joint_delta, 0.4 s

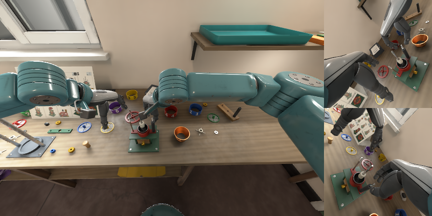R joints 98 18 -86 112 57 -77 67, 460 41 181, -2 0 -100, 86 51 -1, 25, tips 15 27 124, 23 67 125, 6 67 125. L joints 92 61 -73 135 66 -78 53, 442 181 209, 0 0 -100, -93 37 0, 96, tips 15 9 124, 24 -101 126, 7 -103 126. Torso joints 267. Base. Head 0 45. Camera 166 0 524, 71 0 -71, 0 -100 0

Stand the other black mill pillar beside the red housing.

R528550515494546511455504t500498500i500502500m500502500 L501470489496483492522500t500500500i500498500m500500500 T499 B500500500
